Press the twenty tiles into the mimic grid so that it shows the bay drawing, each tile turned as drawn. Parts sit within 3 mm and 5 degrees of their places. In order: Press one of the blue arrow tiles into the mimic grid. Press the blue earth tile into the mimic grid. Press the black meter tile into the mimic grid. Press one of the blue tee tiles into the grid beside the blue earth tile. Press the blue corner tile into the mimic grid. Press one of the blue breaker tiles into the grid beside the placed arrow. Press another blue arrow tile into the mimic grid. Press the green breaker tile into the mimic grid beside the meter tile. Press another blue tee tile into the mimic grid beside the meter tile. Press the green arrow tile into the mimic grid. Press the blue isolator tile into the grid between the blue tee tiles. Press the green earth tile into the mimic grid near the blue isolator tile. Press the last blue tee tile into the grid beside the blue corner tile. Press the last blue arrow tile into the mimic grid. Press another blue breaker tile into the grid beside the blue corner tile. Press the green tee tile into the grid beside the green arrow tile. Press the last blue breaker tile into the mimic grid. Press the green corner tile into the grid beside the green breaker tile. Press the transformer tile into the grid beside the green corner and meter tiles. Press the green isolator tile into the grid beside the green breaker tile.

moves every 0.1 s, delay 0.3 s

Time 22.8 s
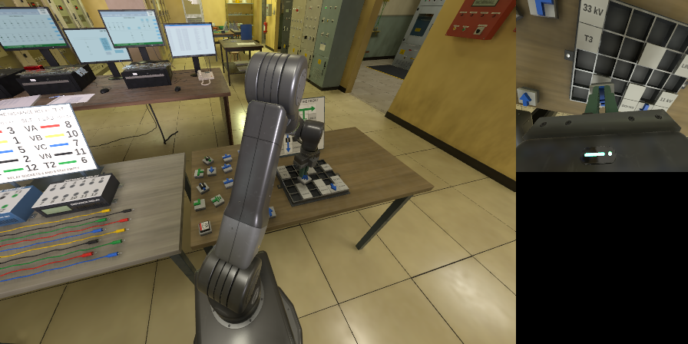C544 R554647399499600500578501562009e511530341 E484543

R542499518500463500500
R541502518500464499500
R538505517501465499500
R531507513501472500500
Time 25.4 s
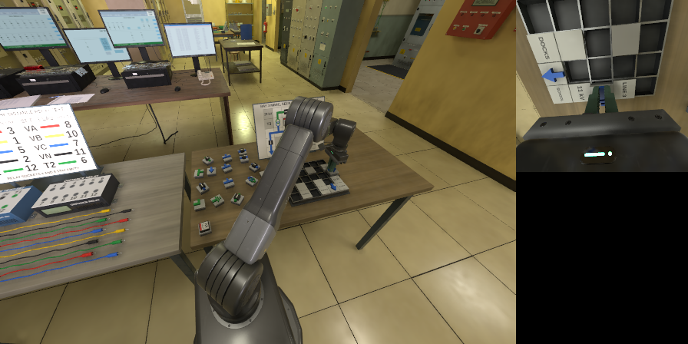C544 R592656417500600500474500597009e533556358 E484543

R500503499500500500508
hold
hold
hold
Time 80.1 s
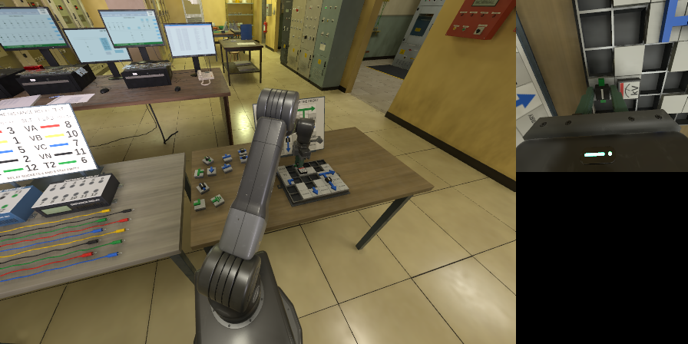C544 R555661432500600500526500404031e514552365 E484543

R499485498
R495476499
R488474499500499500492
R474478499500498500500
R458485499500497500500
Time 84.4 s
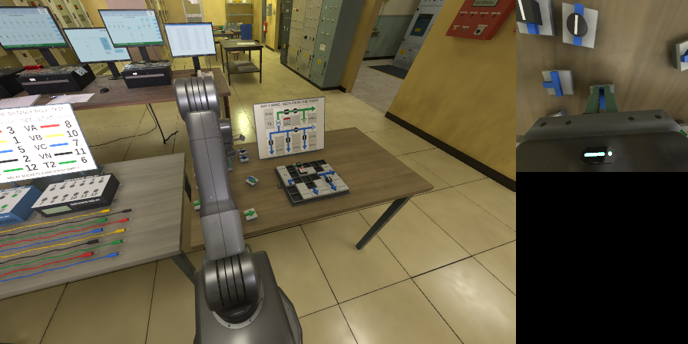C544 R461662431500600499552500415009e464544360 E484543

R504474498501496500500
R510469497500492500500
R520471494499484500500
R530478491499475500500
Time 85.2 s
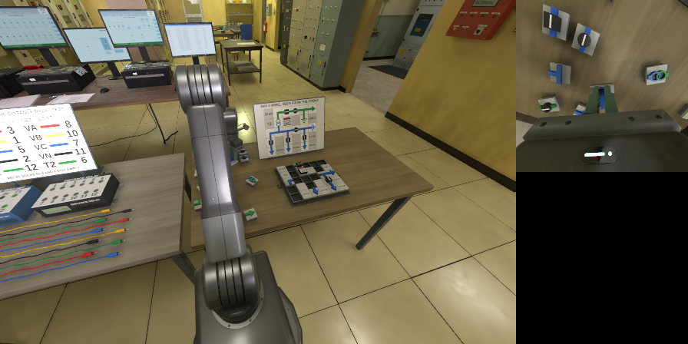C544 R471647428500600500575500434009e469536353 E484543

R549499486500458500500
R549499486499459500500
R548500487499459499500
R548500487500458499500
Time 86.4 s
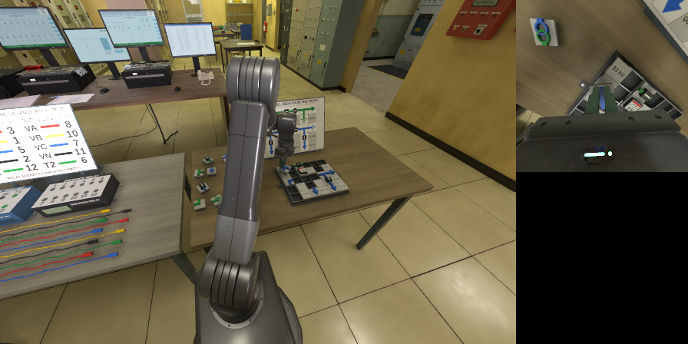C544 R533647413500600500546500589009e499531347 E484543

R535507490500469499500
R525508492500477500500
R514508495500487500500
R506506498500494499500
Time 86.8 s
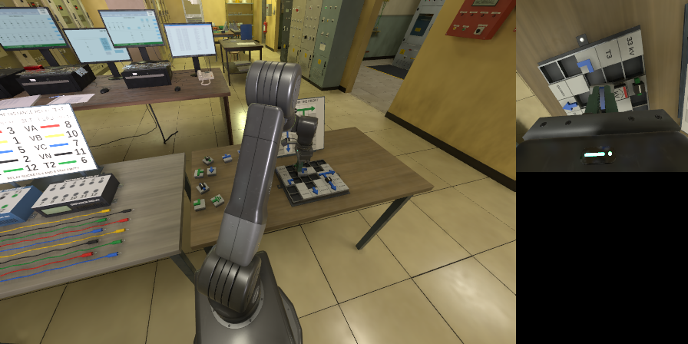C544 R550648409500600500497500600009e509533347 E484543

hold
hold
hold
hold
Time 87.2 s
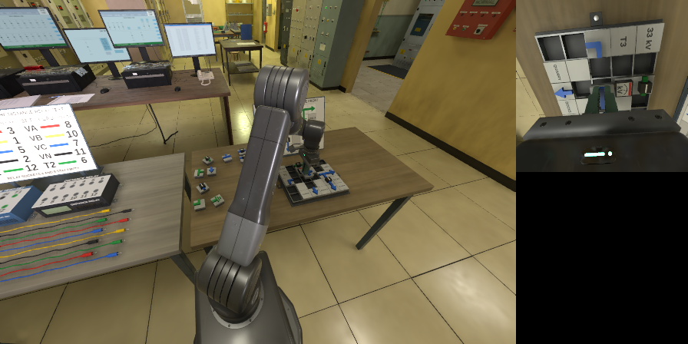C544 R557652407500600500474500597009e513536348 E484543

hold
R499499498
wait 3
R499503499
R499507500501500501500
R500511500
R500513499
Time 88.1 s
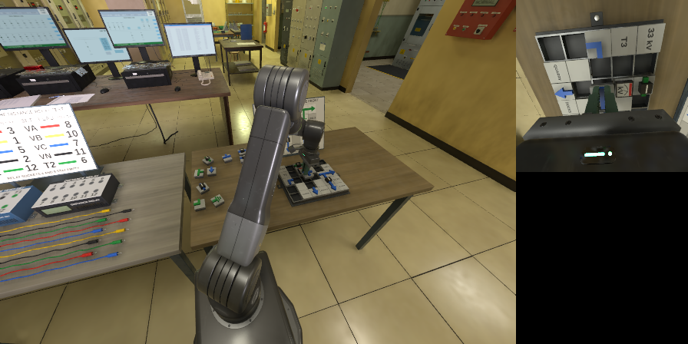C544 R557652407500600500474500597009e513536348 E484543

R499514499
R499513499
R499510499
R499507499500500500510
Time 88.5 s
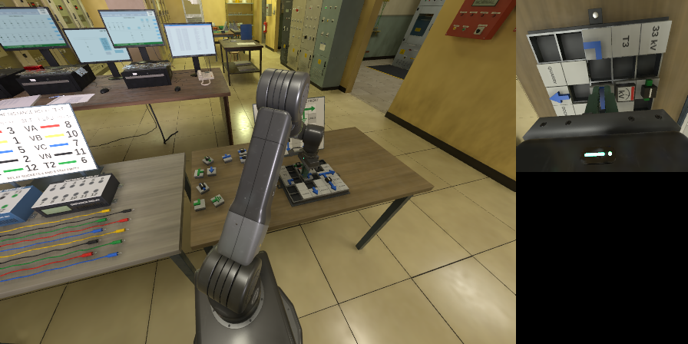C544 R557656407499600501474499597009e514538350 E484543

R499503499500500500508
hold
hold
hold
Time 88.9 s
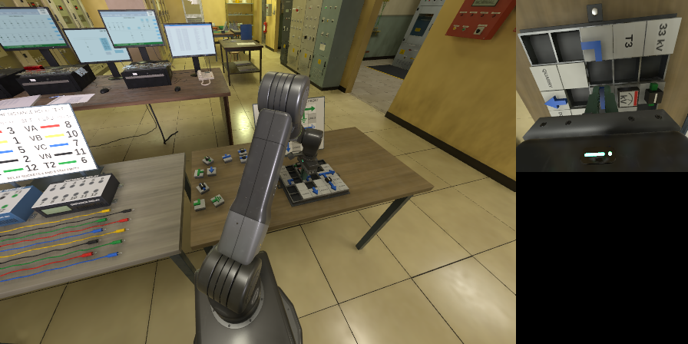C544 R557661407500600501474499597009e515540353 E484543

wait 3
R500493499
R499485499
R496476497
R491474493500500500506
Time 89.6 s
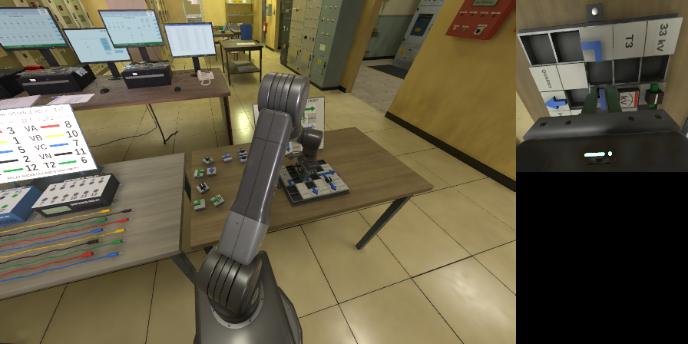C544 R557661407499600500474500597017e515540353 E484543

R481478484500499500500
R469486476500498500500
R458493468500497500500
R451497463500497500500
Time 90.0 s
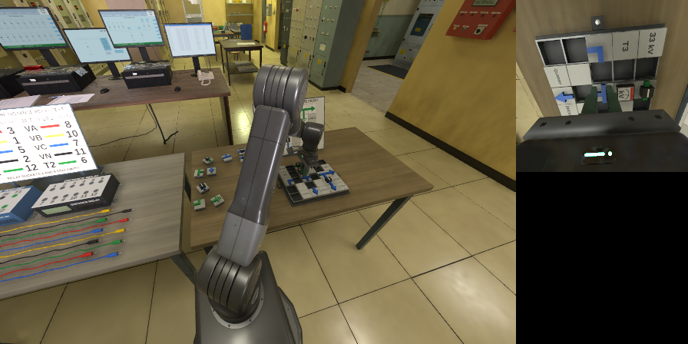C544 R555652405499600500474499597017e513536348 E484543

R447499460500497500500
R447499459500497500500
R447499459500497500500
R447499459500497500500
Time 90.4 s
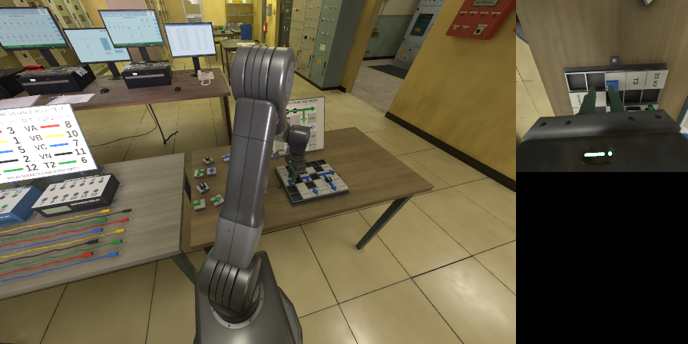C544 R539650394500600501470499596023e503526338 E484543

R447500459499497501500
R447500460499497501500
R448502461500497500500
R451505463500497500500
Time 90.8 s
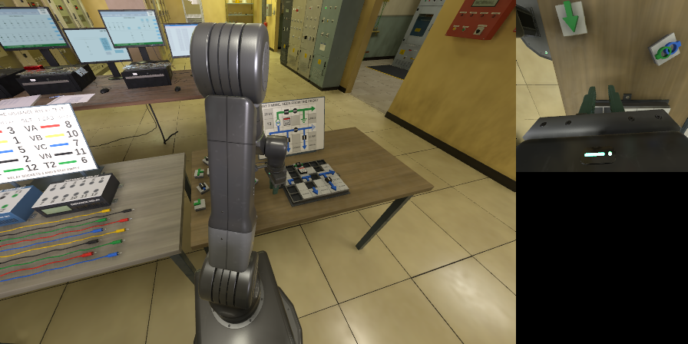C544 R515650374500600501466499594023e492518325 E484543

R461508470500497501500
R472510479
R484509489
R492507496
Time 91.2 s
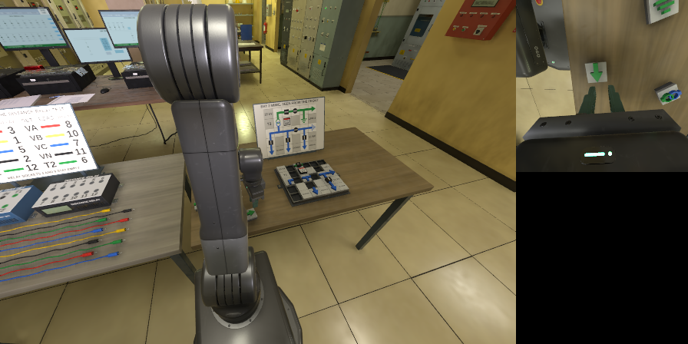C543 R494651358501600501462500592023e483513313 E484543

R498504499
hold
hold
hold
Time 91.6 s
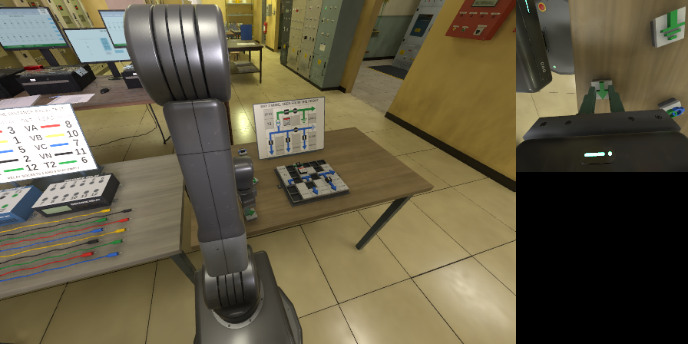C543 R488654354500600501461500592023e480513312 E484543

hold
hold
R500501500
hold
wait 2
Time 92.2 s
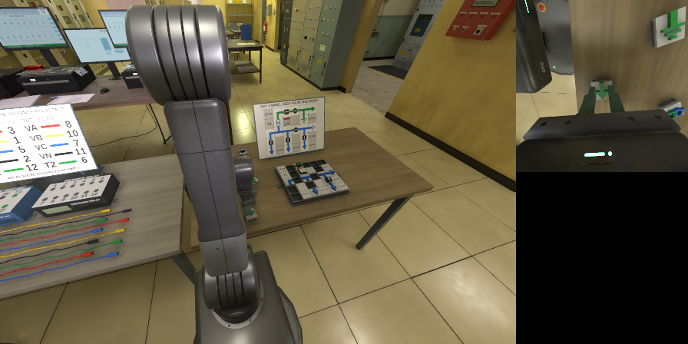C544 R488655354500600500461499592023e480514313 E484543

R501505500
R502510500499501500500
R502513500
R502513500500501500500
R501510499
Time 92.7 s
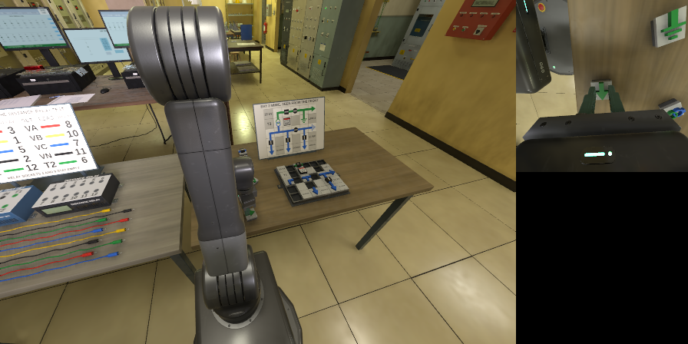C543 R488656354500600501461499592023e479514314 E484543

R500507499500500499477
R500503500
R500501500500500500500
hold
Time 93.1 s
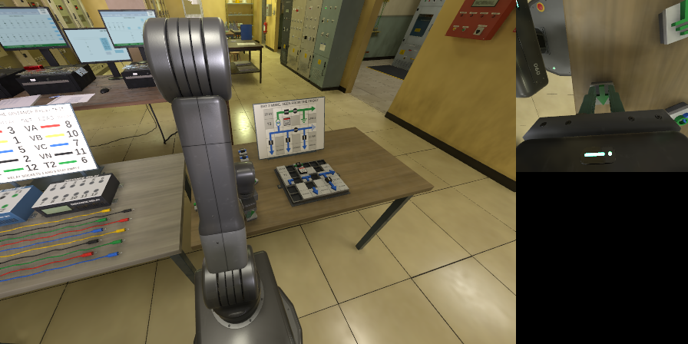C544 R489661354500600499462500593023e478517321 E484543

hold
hold
R500499499
R500492499
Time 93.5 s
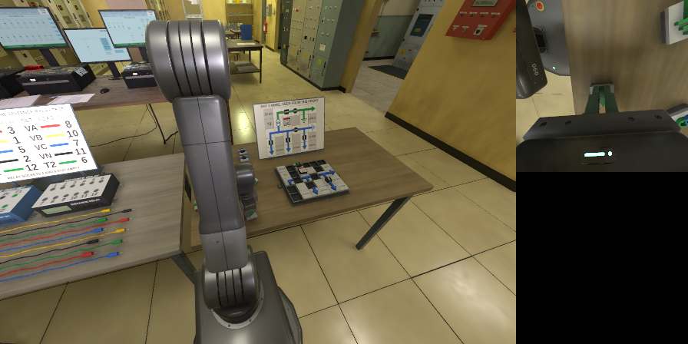C544 R489662354500600499462501593009e478517323 E484543

R501484500
R504475503
R509469508500501500500
R520471517
R531479526500501500500
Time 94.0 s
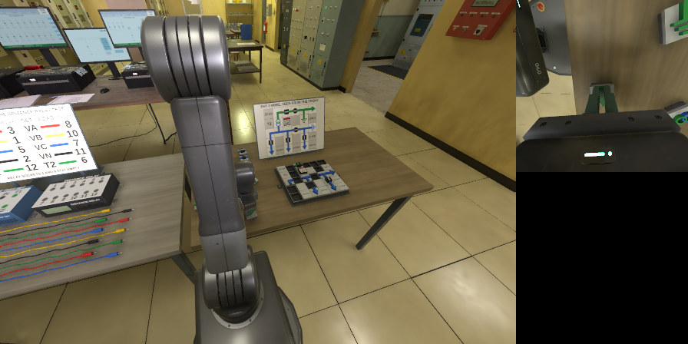C544 R489659354500600500462501593009e479515318 E484543

R540489535500502500500
R546496540500502499500
R549500543500502499500
R550501543
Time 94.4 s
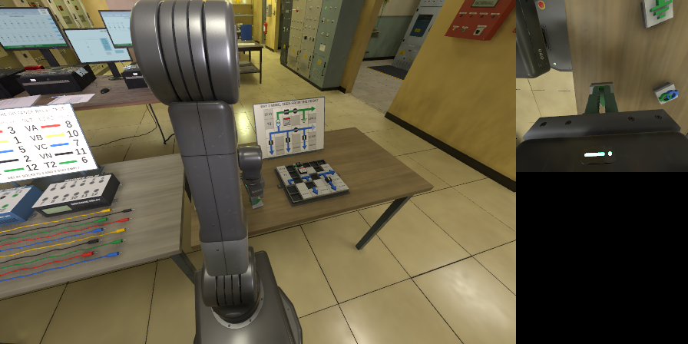C543 R497647361499600500463500593009e484513311 E484543

R550501543500502499500
R549500542
R549500542501502499500
R549500542501502499500
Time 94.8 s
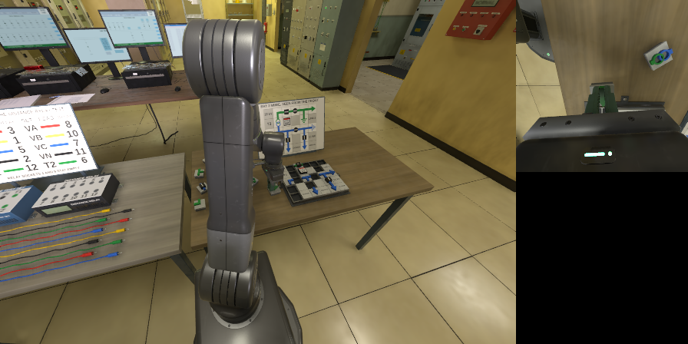C544 R517646379499600499466500594009e492518324 E484543

R549500542
R549499543501502500500
R549499542
R549499542500502499500
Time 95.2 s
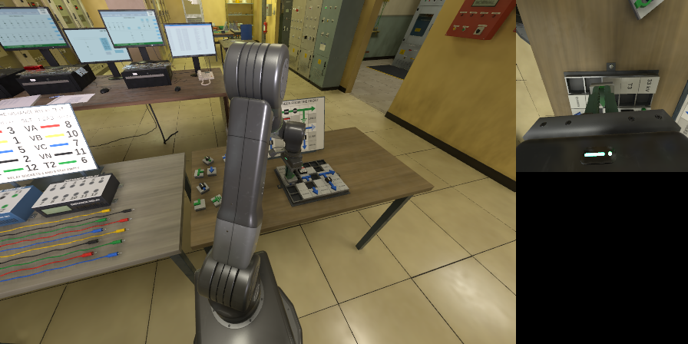C544 R538647397500600500468500595009e502526338 E484543

R548500541500502499500
R548500541501502499500
R548502540501502500500
R545504538501502500500
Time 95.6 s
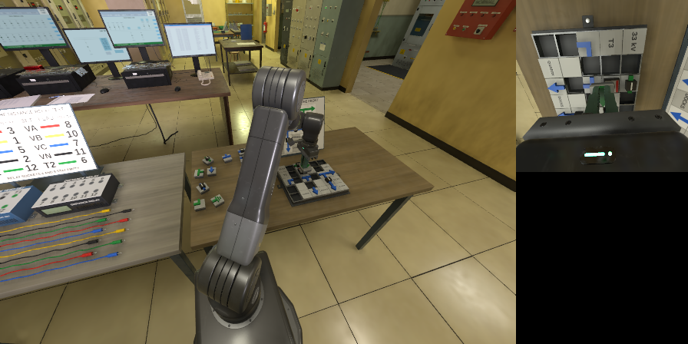C544 R556647413499600500470500595009e513539352 E484543

R536507531
R525508522501501499500
R514507512
R506506504
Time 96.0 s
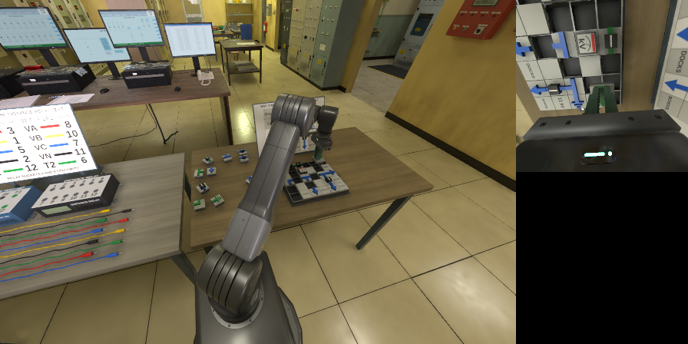C544 R579648433499600499473500596009e525558364 E484543

hold
hold
R499498500
hold
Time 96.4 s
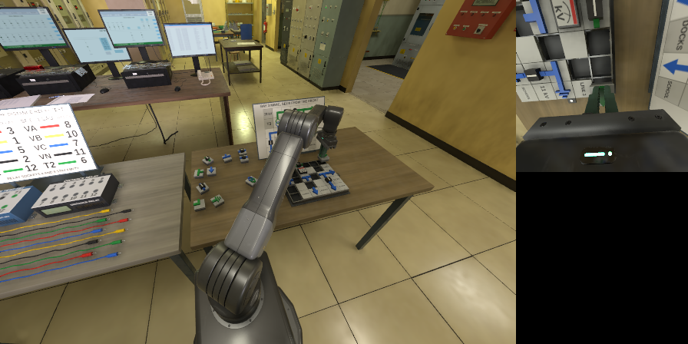C544 R586651440500600500474500597009e530570369 E484543

hold
hold
hold
R499498498
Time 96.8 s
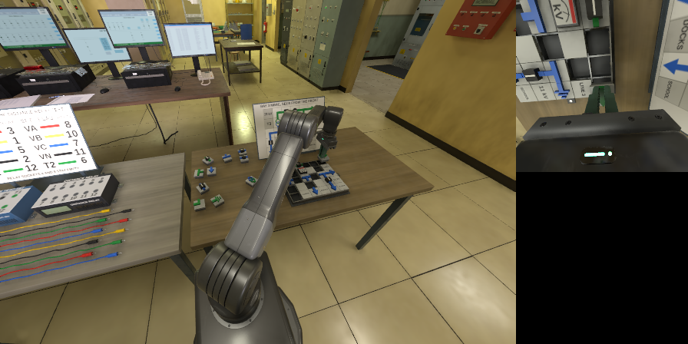C544 R586652440500600500474500597009e530570369 E484543

hold
R499498498
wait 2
R499502499
R499507499500499500500
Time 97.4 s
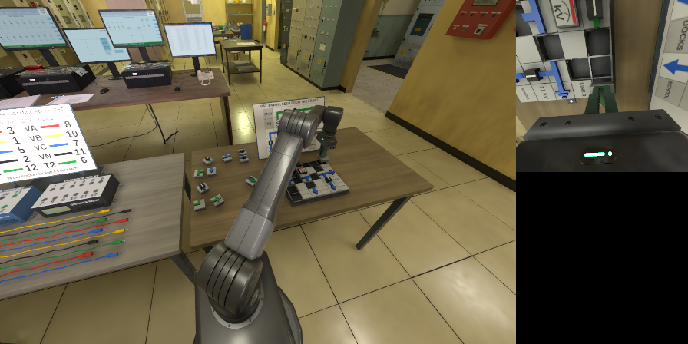C544 R586652440500600500474500597009e530569369 E484543

R499512500
R499514499
R499514499
R499513499
R499510499
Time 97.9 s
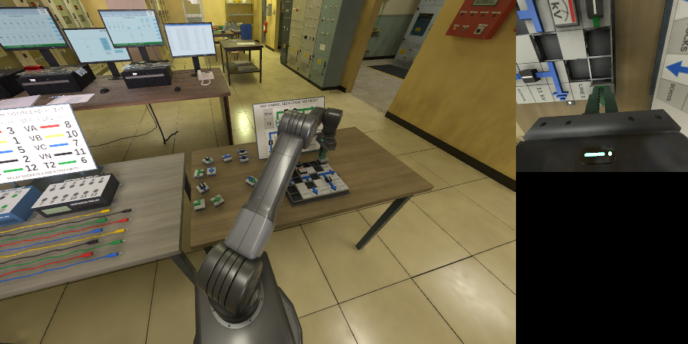C544 R586654440500600500473500596009e530571370 E484543

R499507499500500500510
R499503499500500500508
hold
R500500499
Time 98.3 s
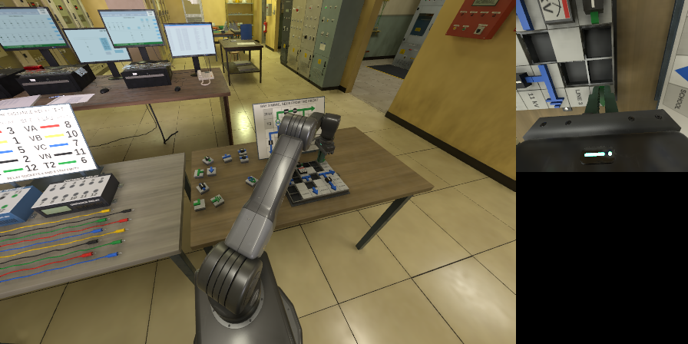C544 R586661440500600500473500596009e530573371 E484543

hold
hold
hold
hold
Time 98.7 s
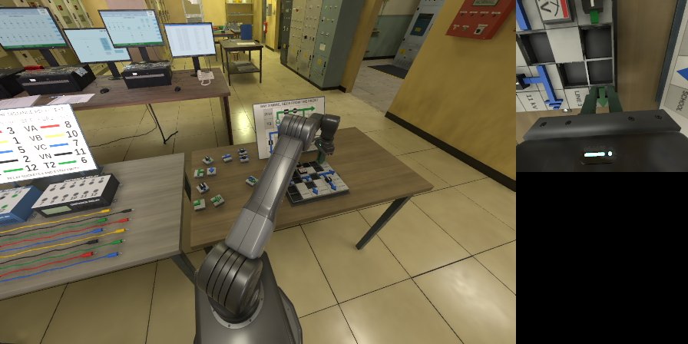C544 R586661440500600500473500596017e531573371 E484543

R500492499
R499484499
R495476498
R488474497500500500520
R473478497
R458485497
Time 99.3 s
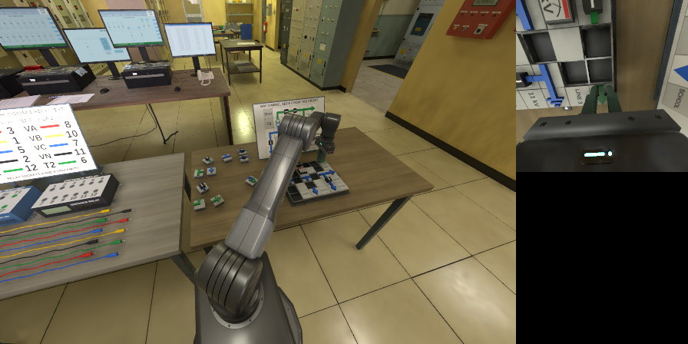C544 R586659440500600500473500596017e530572370 E484543

R442492497
R433496496
R429498495
R428499495
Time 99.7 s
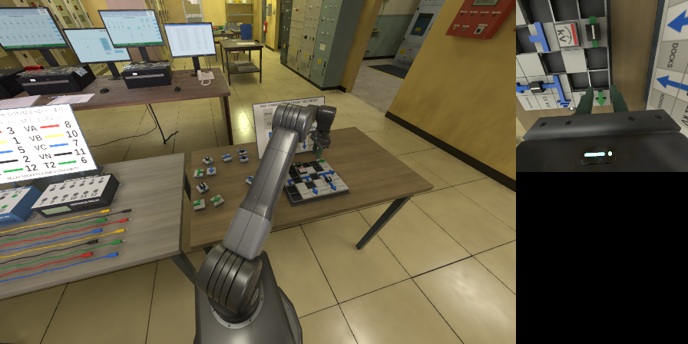C544 R575650439500600500473500596037e523562368 E484543

R428499496
R428499497
R428499498
R428499500
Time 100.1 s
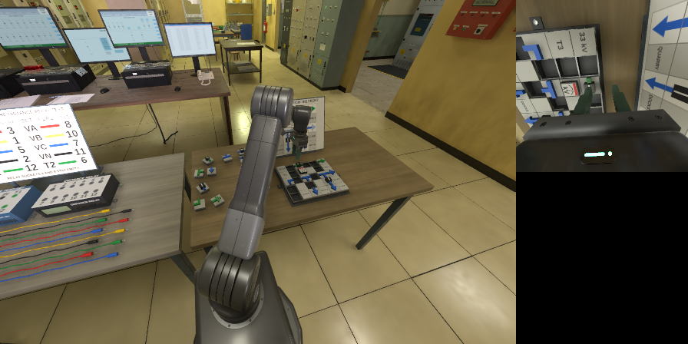C544 R546649438500600500474500596037e508549364 E484543

R428499503
R429500506
R433502514
R439504521
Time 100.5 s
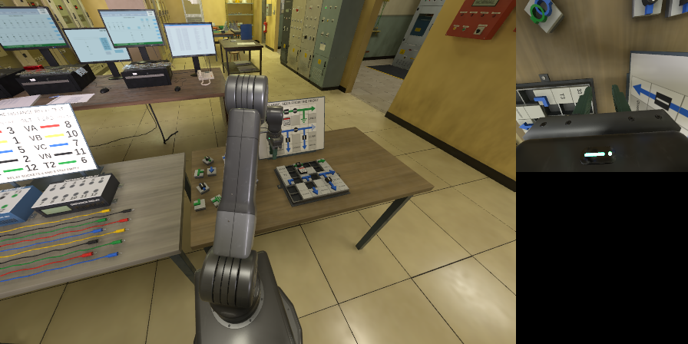C544 R520649437500600500474500596037e492543361 E484543

R454508524
R470509523501500500500
R486509515
R495506506
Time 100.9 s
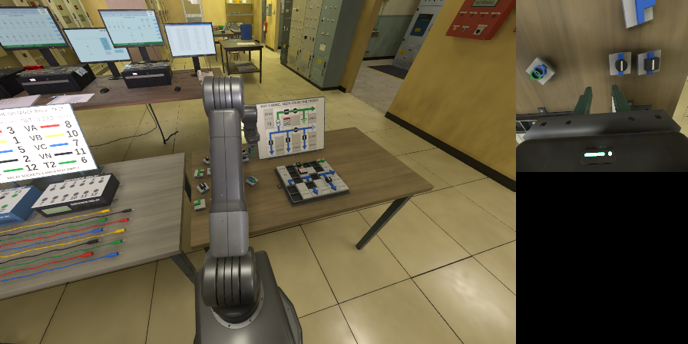C544 R488651443500600499474501596037e478545363 E484543

R499503501
hold
hold
hold
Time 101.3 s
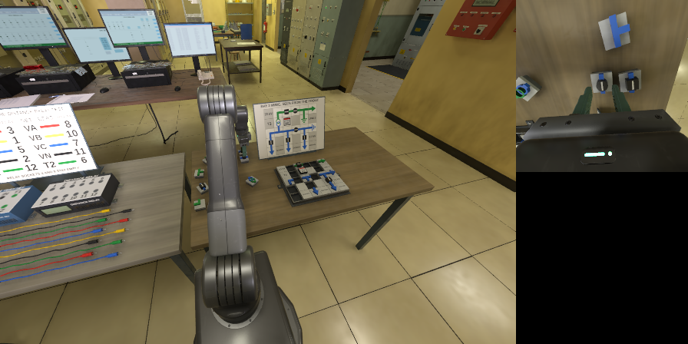C544 R479654449501600500474500596037e474551368 E484543

hold
hold
R501499499
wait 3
R500504499500499500500
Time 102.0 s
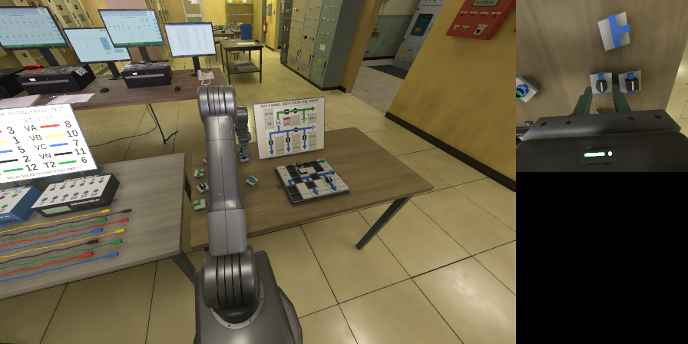C544 R479655449500600500474500596037e474551368 E484543

R500510499
R500514499500499501500
R499513499
R500510499
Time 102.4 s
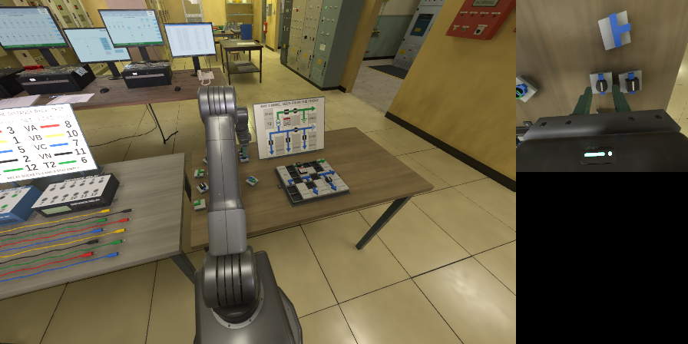C544 R479656449500600500473500596037e474552368 E484543

R499506499500500500463
R500503499
hold
R500499499
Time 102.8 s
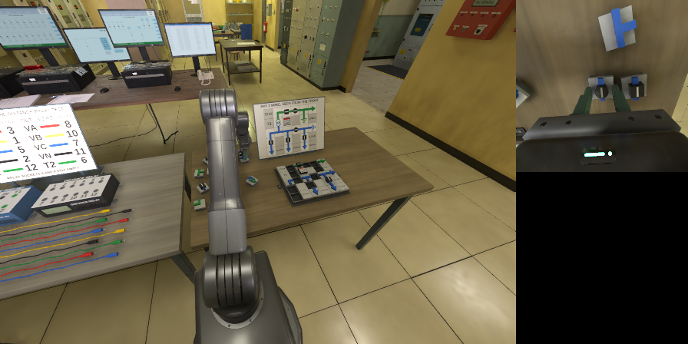C544 R479661449499600500472500596037e474554370 E484543

hold
hold
R500498499
R500491499
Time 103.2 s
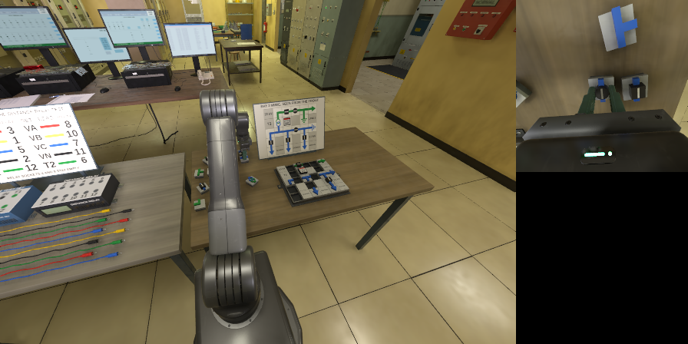C544 R479662449499600500472500596025e474555370 E484543

R501483498
R504474496
R510469493
R522471486
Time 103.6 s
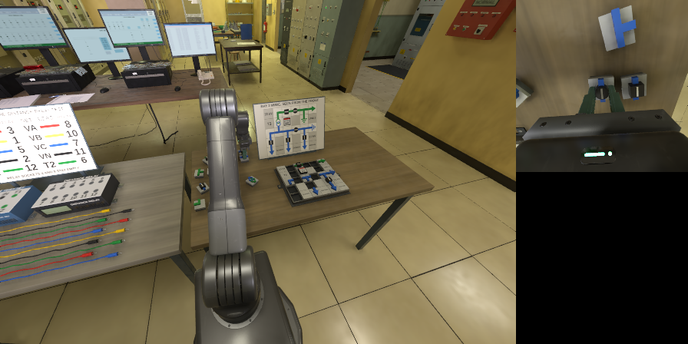C544 R479660449499600500472500596024e474554370 E484543

R535478478
R547488472
R553495469
R556499468500501499500
